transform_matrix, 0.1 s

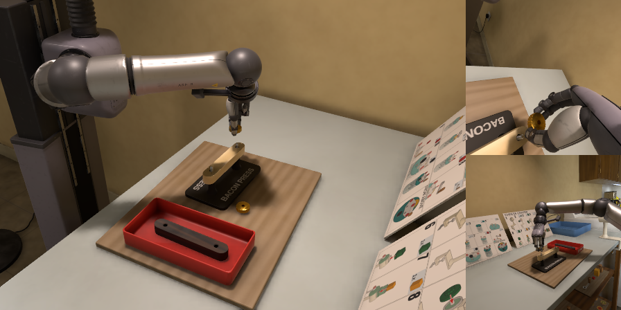R 490 -138 122, 0 -1 -100, -22 97 -1, 21, tips 13 22 104, 20 55 105, 5 56 105, -8 35 48. Base. Camera 682 -906 559, -21 81 -54, 97 26 3
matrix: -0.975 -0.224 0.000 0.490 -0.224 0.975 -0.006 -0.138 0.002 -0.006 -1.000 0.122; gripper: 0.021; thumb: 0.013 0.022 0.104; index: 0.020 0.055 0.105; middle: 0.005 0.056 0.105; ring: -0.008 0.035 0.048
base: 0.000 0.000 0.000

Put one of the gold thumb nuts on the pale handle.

matrix: -0.876 -0.482 0.002 0.500 -0.482 0.876 -0.001 -0.150 -0.001 -0.002 -1.000 0.121; gripper: 0.006; thumb: 0.015 0.040 0.099; index: 0.018 0.045 0.103; middle: 0.005 0.048 0.102
